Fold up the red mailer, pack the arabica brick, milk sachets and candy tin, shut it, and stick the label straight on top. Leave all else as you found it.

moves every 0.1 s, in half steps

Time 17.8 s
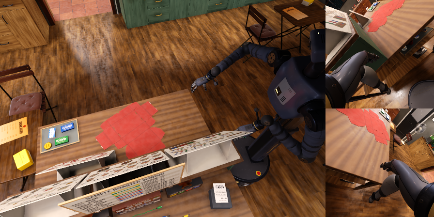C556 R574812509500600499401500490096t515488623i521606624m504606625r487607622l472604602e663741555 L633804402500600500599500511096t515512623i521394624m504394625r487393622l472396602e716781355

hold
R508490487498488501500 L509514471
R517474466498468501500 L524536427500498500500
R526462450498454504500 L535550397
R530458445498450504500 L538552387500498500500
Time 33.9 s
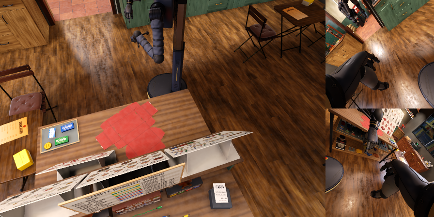C556 R408778719498599488483488402050t515503624i515591626m506544574r490540566l479539560e475736794 L428806657496600508541508409050t515497624i515409625m506456574r490460566l479461560e487777570

B570504551
B568504551
B567504550
B564503548
B561503545
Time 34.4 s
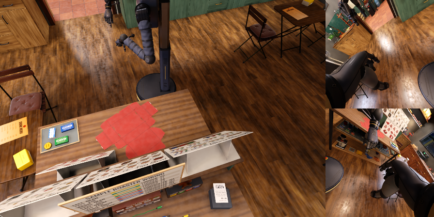C556 R367778701500599488500488401050t515503624i515591626m506544574r490540566l479539560e414736785 L397806643495600507557508418050t515497624i515409625m506456574r490460566l479461560e469777569

B559503543
B556503541
B553502538
B549502535
B546502533
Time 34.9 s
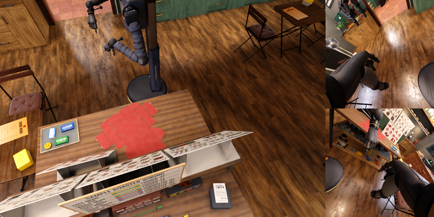C556 R329778676502599488517488402050t515503624i515591626m506544574r490540566l479539560e366736770 L369806625494600506570508429050t515497624i515409625m506456574r490460566l479461560e454777565

B542502530
B538501526
B534501523
B531501520
L501500502 B527501517
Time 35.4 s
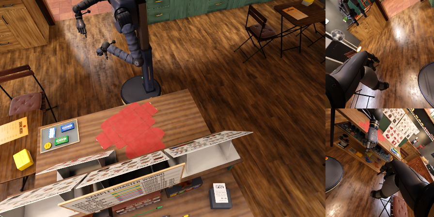C556 R309778658503599489528488405050t515503624i515591626m506544574r490540566l479539560e335736755 L354806611493600505578508438050t515497624i515409625m506456574r490460566l479461560e446777560

R501500502 B523500514
B518500511
R502498503 B514500509
B509500507
B505500505
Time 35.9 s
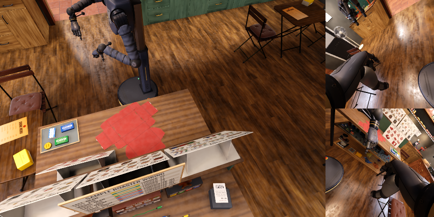C556 R300778650504599489532488406050t515503624i515591626m506544574r490540566l479539560e323736748 L347806605493600505580508441050t515497624i515409625m506456574r490460566l479461560e441777558

B503500505
B505500511
B509500521
B515501532
R497502495 B520501541
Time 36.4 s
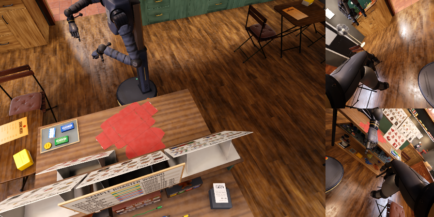C556 R297778642504599489538488408050t515503624i515591626m506544574r490540566l479539560e313736740 L347806600492600504584509446050t515497624i515409625m506456574r490460566l479461560e442777558

B525501548
R499502496 B529502555
R500500497 B532502563
L500500497 B535502568
B537502573
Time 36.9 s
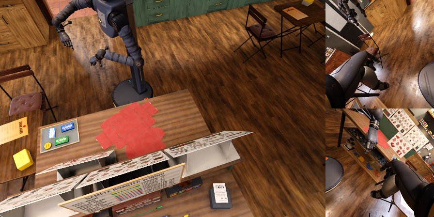C556 R287778608507599490557488419050t515503624i515591626m506544574r490540566l479539560e281736708 L345806578492600503593509465050t515497624i515409625m506456574r490460566l479461560e447777559

L500500497 B539503579
R500500497 B539503581
B539503580
B538503577
B537503575
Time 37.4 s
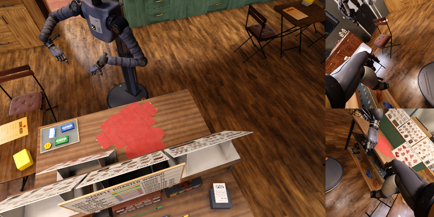C556 R286778562509599493578488439050t515503624i515591626m506544574r490540566l479539560e252736656 L350806550492600500599508494050t515497624i515409625m506456574r490460566l479461560e454777562

B535503570
B532502563
B527502555
B523502547
B519501538
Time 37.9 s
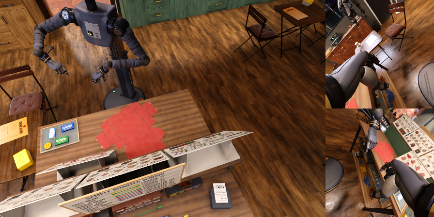C556 R295779527511599495590488458050t515503624i515591626m506544574r490540566l479539560e240736610 L360806530492600498598508517050t515497624i515409625m506456574r490460566l479461560e459777565

R501498504 B514501526
B508501517
R496498505 L498498504
hold
hold
